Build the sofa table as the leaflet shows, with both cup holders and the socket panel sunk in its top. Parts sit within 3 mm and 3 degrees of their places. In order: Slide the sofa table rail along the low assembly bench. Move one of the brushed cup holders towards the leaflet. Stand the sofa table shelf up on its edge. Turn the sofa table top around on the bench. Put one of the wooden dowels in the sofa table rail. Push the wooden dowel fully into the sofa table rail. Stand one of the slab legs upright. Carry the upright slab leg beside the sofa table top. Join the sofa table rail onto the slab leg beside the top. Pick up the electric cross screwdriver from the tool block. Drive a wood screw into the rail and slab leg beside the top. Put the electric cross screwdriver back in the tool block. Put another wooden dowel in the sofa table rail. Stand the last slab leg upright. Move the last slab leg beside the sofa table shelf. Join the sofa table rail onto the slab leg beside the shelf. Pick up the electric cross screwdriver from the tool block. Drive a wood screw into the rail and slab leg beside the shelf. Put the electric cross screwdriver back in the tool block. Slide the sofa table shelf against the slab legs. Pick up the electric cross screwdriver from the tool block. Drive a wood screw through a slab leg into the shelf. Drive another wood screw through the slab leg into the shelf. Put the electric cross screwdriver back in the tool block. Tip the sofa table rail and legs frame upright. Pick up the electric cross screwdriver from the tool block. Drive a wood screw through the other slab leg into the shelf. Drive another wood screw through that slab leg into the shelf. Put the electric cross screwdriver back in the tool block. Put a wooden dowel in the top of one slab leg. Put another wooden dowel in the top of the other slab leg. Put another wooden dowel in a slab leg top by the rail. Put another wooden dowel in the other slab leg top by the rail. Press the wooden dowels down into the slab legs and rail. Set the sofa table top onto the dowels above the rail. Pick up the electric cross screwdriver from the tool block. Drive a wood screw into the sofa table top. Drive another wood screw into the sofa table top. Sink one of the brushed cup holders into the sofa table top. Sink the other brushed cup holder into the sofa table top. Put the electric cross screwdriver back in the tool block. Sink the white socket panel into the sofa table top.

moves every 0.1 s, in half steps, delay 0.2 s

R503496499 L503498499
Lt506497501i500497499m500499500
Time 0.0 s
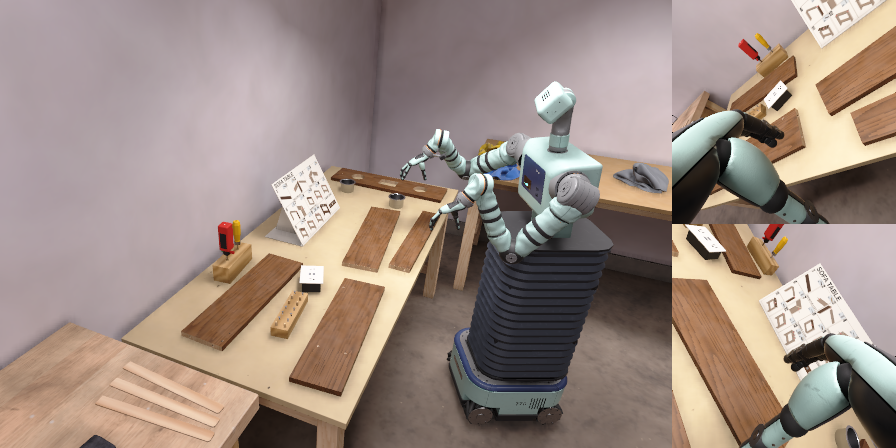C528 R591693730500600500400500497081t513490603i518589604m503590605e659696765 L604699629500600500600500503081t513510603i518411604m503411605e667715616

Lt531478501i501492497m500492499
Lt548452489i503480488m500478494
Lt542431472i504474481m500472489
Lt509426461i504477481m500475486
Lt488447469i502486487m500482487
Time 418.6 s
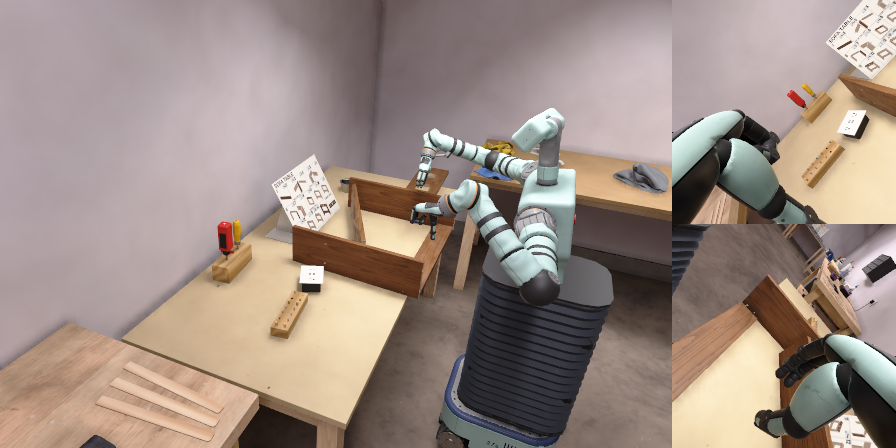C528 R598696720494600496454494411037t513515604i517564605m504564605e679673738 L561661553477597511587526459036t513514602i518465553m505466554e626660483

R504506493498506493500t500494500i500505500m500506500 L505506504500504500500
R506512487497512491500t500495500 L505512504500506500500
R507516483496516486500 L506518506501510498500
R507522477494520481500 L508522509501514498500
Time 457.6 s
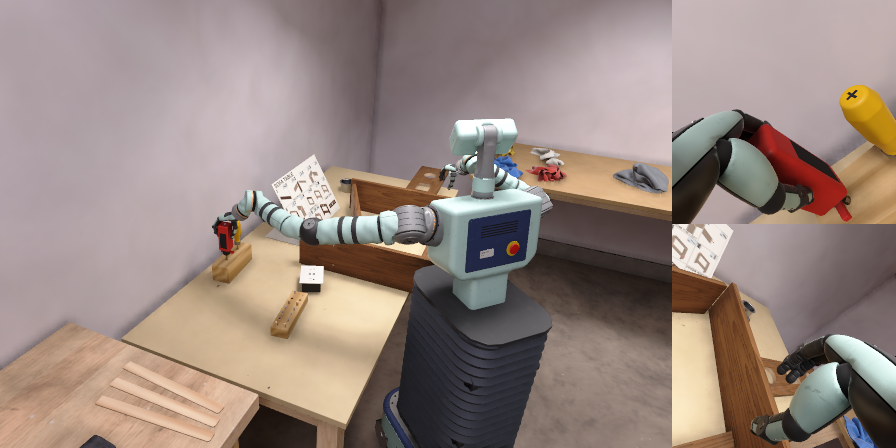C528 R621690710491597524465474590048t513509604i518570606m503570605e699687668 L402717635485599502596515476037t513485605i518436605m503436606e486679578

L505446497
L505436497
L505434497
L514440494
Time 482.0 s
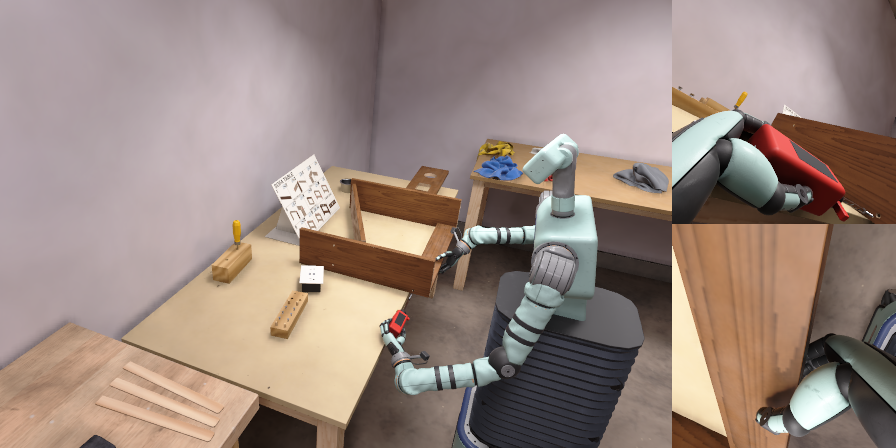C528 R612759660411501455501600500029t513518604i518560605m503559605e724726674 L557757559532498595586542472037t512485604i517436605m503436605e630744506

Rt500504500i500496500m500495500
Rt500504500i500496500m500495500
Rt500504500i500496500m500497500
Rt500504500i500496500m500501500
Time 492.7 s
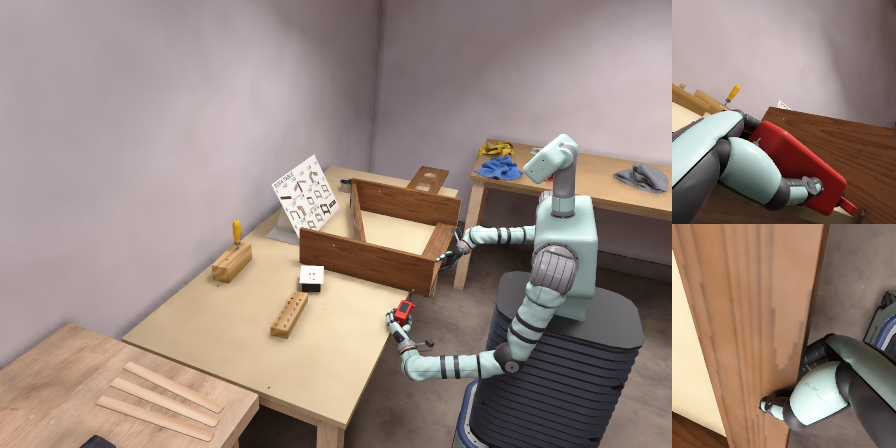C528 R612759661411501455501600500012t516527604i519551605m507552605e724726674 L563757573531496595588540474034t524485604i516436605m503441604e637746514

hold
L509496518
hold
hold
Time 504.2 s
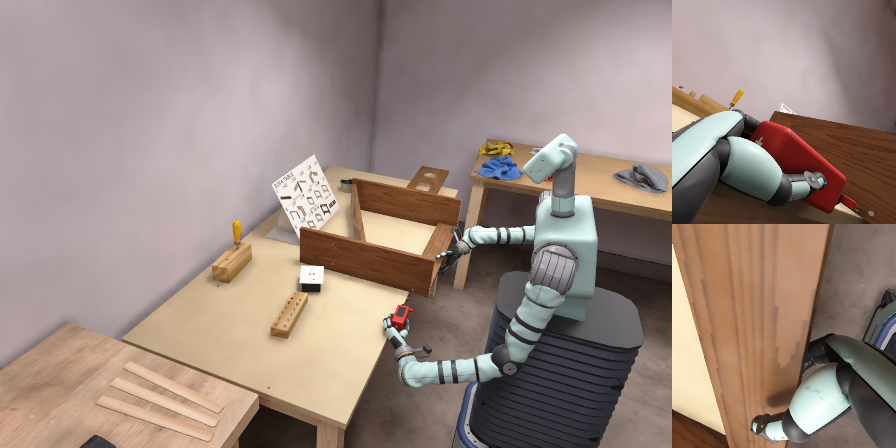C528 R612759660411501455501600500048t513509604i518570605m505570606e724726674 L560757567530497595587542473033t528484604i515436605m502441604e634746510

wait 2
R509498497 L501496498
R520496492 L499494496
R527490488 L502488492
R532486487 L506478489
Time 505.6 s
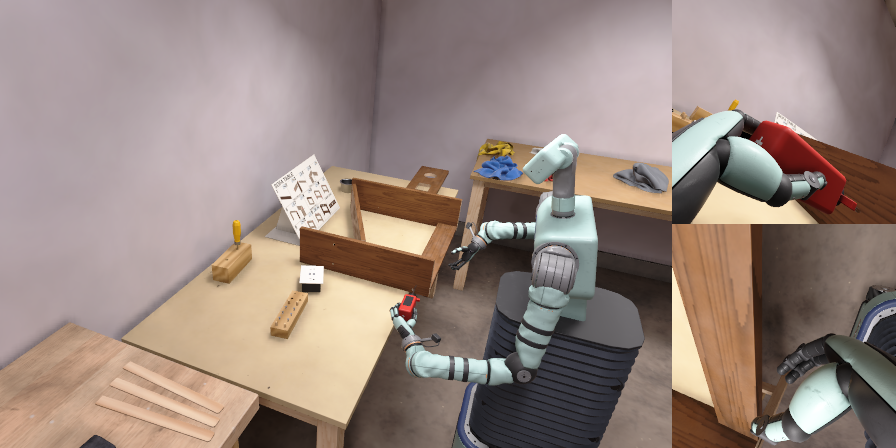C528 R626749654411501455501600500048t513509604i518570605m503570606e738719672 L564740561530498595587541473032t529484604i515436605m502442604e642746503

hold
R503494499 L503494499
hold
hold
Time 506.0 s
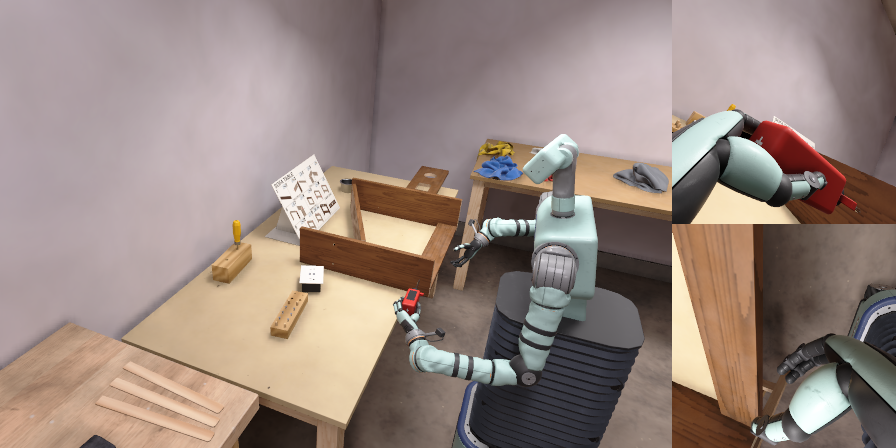C528 R627745654411501455501600500048t513509604i518570605m503570606e739717673 L566735560530498595587542473032t529484604i515436605m502442604e643746501

R498496499504498501500 L500492500500500500500
R496492501508494502500 L500488500497498501500
R494488500511490504500 L500484500493498502500
R489486501515488505500 L502478501489496503500
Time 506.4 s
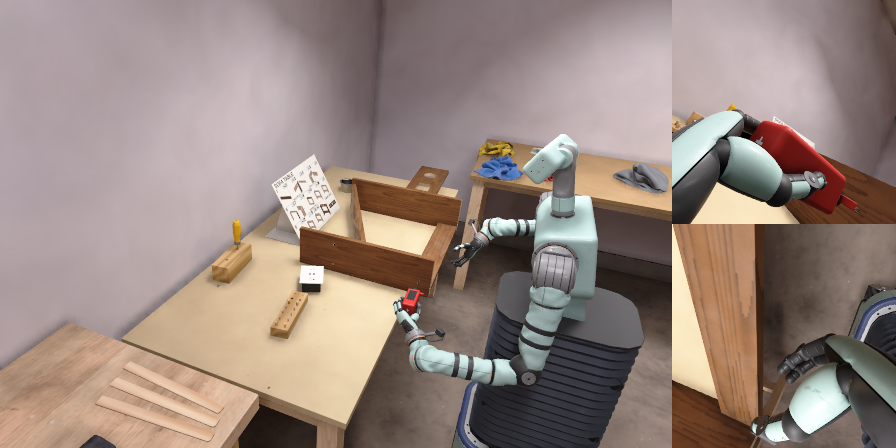C528 R626745654411501454501600501048t513509604i518570605m503570606e739717673 L566734560531498595587542473032t529484604i515436605m502442604e643746501

R484482503521484507500 L500474500486496504500
R482478503525480508500 L500470500484496505500t497474492m501506498
R480476502529480509500 L499466502482494505500
R480476504529480509500 L499466502482494505500
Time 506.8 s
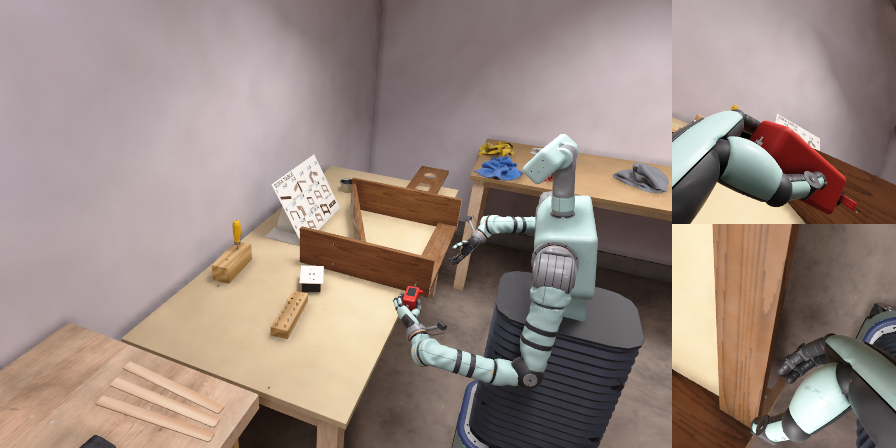C528 R624743654416504446497599513048t513509604i518570605m503570606e735716677 L565731561528506596587541472032t529484604i515436605m502442604e643745498

R482474505527478507500 L499466502484494505500
R482474503529478507500 L499464502484494505500
R480474502529480509500 L499464502482494505500
R482474505529480509500 L499466502482494505500
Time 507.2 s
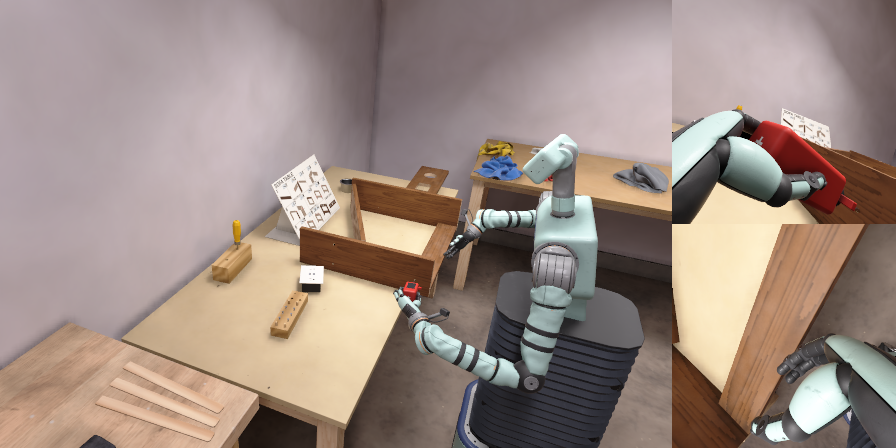C528 R619738655426512434487594532048t513509604i518570605m503570606e729713684 L565725561523521595586540470032t528484604i515436605m502442604e641743492

R482474505529480507500e469490519 L499466502482496505500
R482474503529480507500 L501464503482496505500
R482474505529480507500 L499464502482494505500e472484483
R482472505529480507500 L499464504482494505500
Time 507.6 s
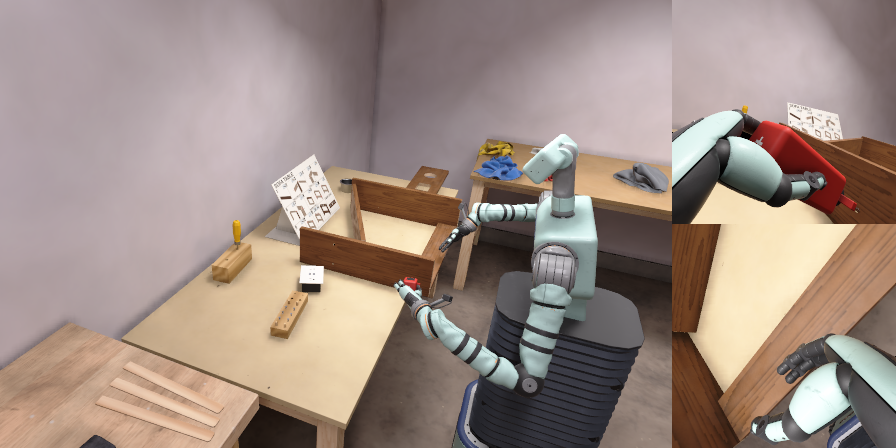C528 R615733656436524427475583550048t513509604i518570605m503570606e722710689 L564718562519536591586539467032t528484604i515436605m502442604e637739485

R482472505529482507500 L501466504482494505500
R484472505531482508500 L501466503482494505500
R484470505532480506500 L499464502481494506500
R484470505530482505500 L499462504481494506500
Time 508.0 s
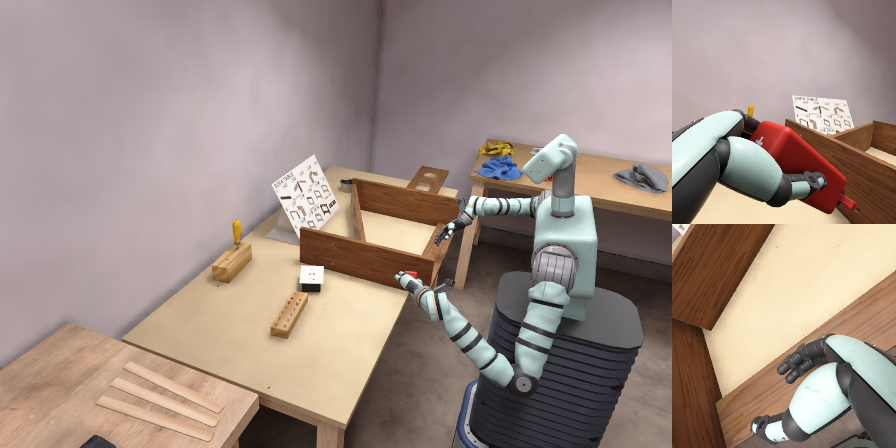C528 R611728657445538425462568562048t513509604i518570605m503570606e715706693 L563712563513550586587536466032t528484604i515436605m503442604e630735480

R484472505530482505500 L499464504482494505500
R484470505530482505500 L501464504482496505500
R484468505530482505500 L501464504480496504500
R484468505532482504500 L501464504479494506500
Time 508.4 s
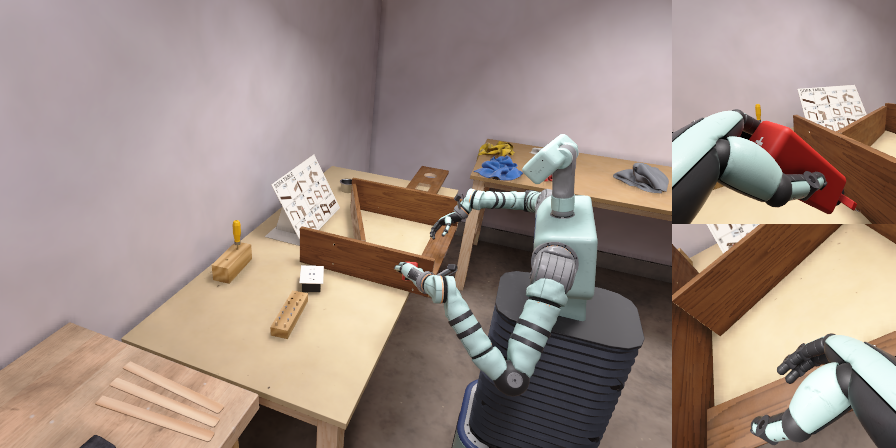C528 R607723658454553429449550570048t513509604i518570605m503570606e709700697 L562705564507563577587535464032t528484604i515436605m503442604e620728477

R486468506532482504500 L501464504479494506500e448458498
R486468506530482504500 L501464504480496504500
R486468506530484504500 L501462504482494505500
R485466508532484504500 L501462504481494506500
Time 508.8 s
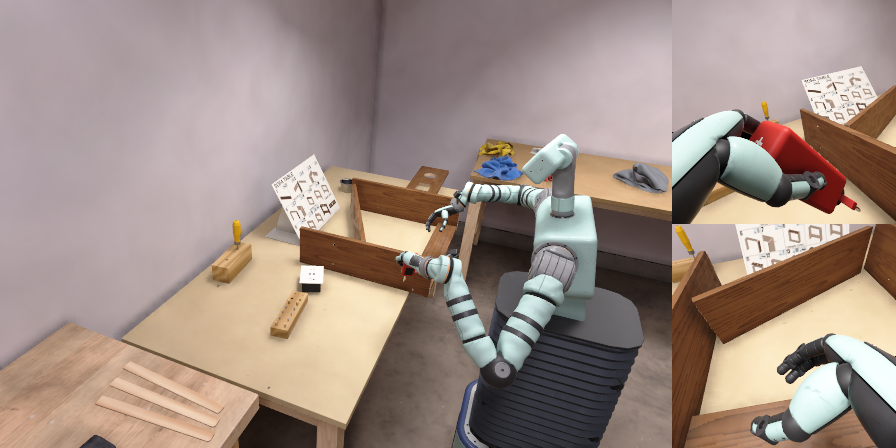C528 R603717660462568438438531572048t513509604i518570605m503570606e702695700 L562699565501575566587532462032t528484604i515436605m503442604e609719475

R486464506533484502500 L501462504479494506500
R486464506531484502500 L499462504479494506500
R487464506533484502500 L499462504479494506500
R487464506534486500500e466486502 L501462504480494504500
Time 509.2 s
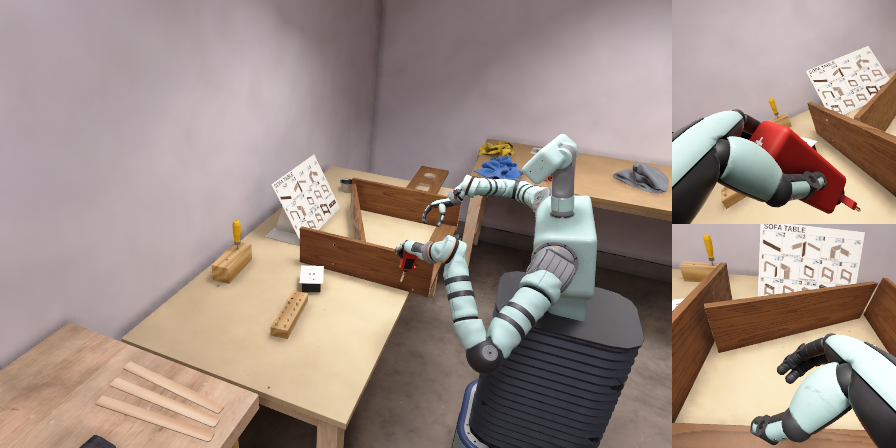C528 R599711662468582452428512569048t513509604i518570605m503570606e695690701 L561692566495584554588529462032t528484604i515436605m503441604e598705474

R487462506534486500500 L501462504480494504500
R489462507534486500500 L501462504479496506500
R489462507532486500500 L501462504479496506500e469440532
R490462505532486500500 L500462506479494506500
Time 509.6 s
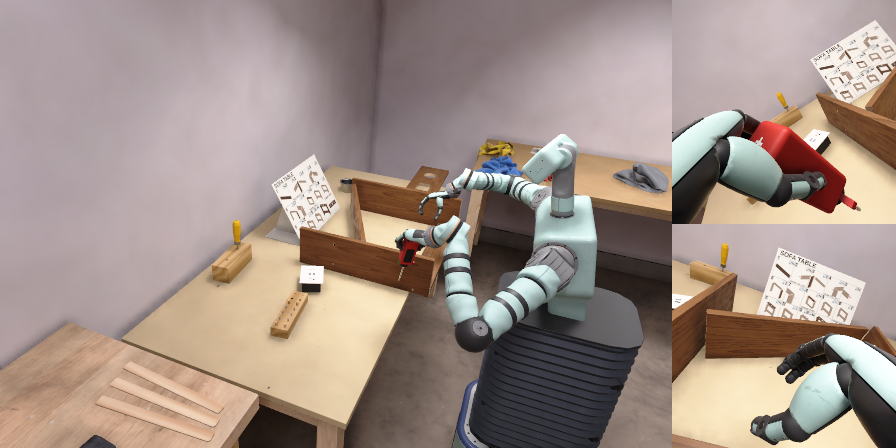C528 R596704664472592471421495561048t513509604i518570605m503570606e688685702 L560685567490592538588526461032t529484604i515436605m503441604e589689476

R490460505534488498500 L500462506479494506500
R491462508532488498500 L501462504480494504500
R494468506528490498500 L501468504482494503500
R495472503523492499500 L503472505486496504500
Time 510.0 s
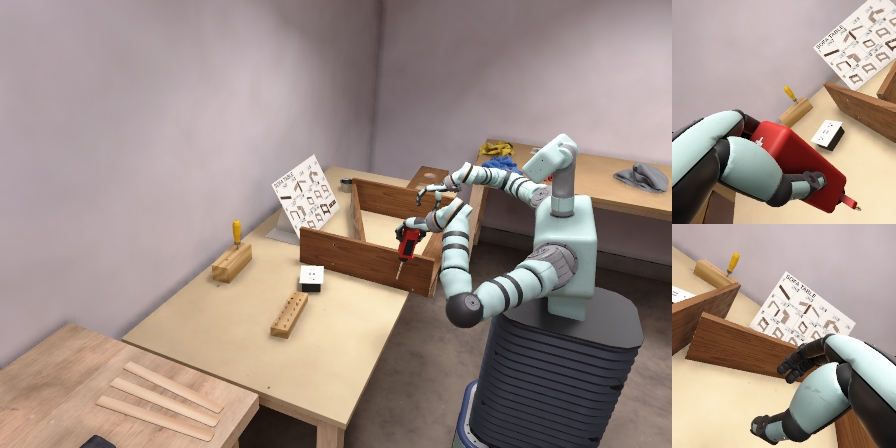C528 R593696667475597493415481549048t513509604i518570605m503570606e682680702 L560678568484596522589524461032t529484604i515436605m503441604e582675482

R497478501515494499500 L501478503491498503500
R498486499508496501500 L502486501495500503500
R500492500 L503490499497500501500
R503494499502500501500
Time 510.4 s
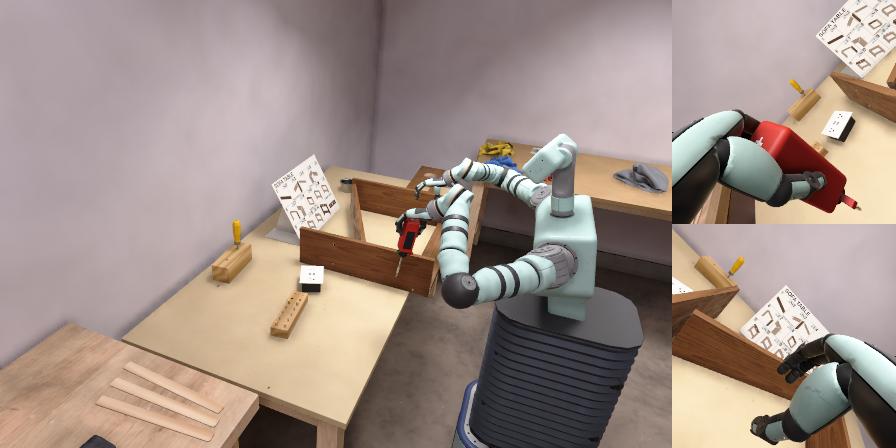C528 R592690669477597508411475539048t513509604i518570605m503570606e678676702 L559673568481598510590521462032t529484604i515436605m503441604e580666487

hold
R503498499
hold
Lt496474492
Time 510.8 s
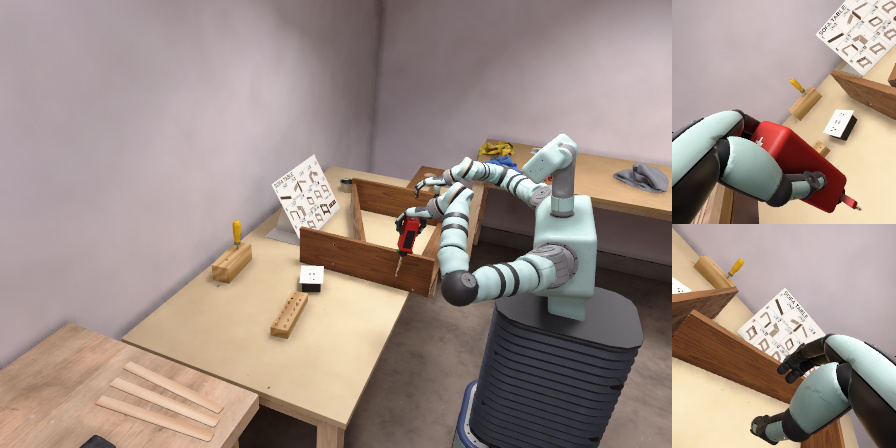C528 R591689669476597510411474538048t513509604i518570605m503570606e677676701 L559672568481598509590521461032t529484604i515436605m503441604e580665488

L504496499
L506496500
hold
hold
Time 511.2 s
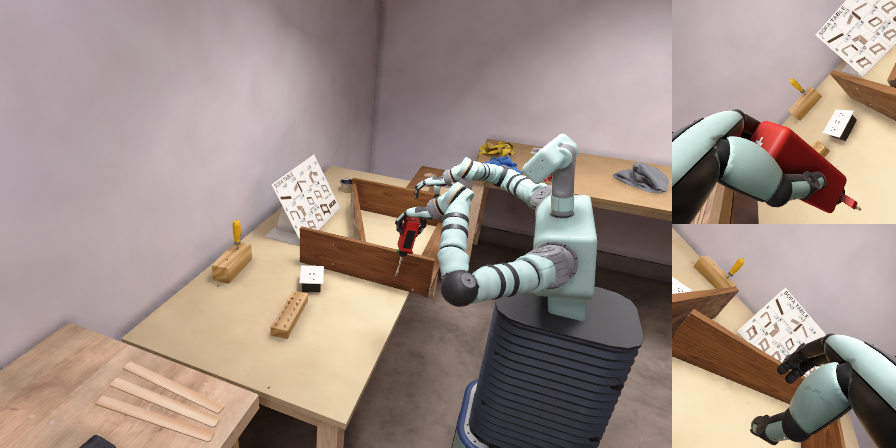C528 R591690669476597510411474538048t513509604i518570605m503570606e677676701 L559672568481598509590521461032t529484604i515436605m503441604e580665488

hold
B501501498
B503506490
B507512480
L497496495500500500500 B510517470
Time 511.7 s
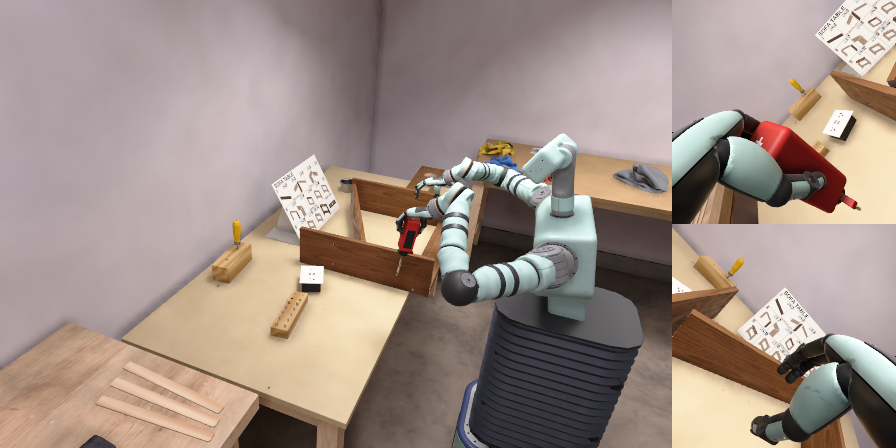C528 R592690669476597510411474538048t513509604i518570605m503570606e677676701 L559672569481598509590521461032t529484604i515436605m503441604e579665488

B514522460
B518527451
L501496498 B520532444
B523536437
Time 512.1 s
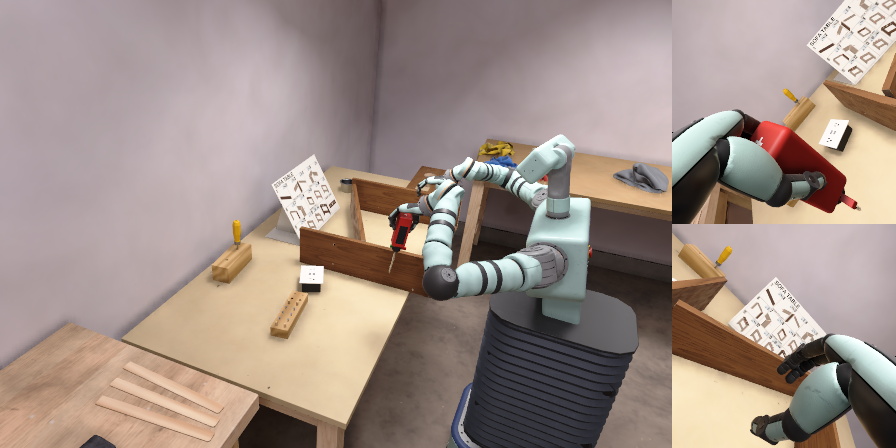C528 R594690673477597512415474546048t513509604i518570605m503570606e683676697 L553672576482598510586521453032t529484604i515436605m503441604e566665494

B526538431
B527540427
B528542425
B529543423
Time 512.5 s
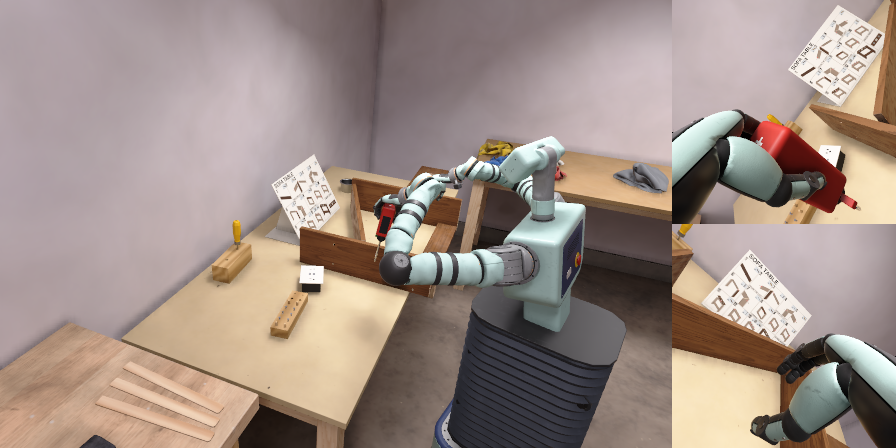C528 R601689680480596517426474562048t513509604i518570605m503570606e693676687 L542672593484598514575521438032t529484604i515436605m503441604e539665510

B529542423
B528541425
B527540428
B525538432
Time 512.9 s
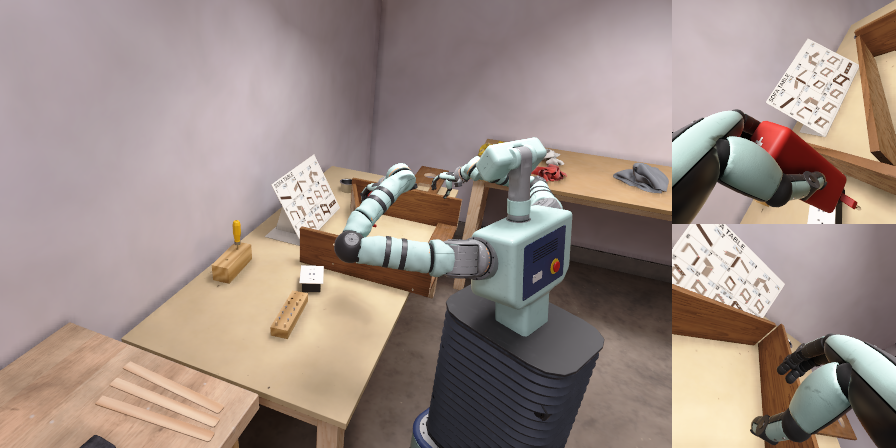C528 R610690686484597520440474576048t513509604i518570605m503570606e702676672 L534672613487598517561521423032t529484604i515436605m503441604e510665537

B522535438
B520531446
B517526453
B513521462
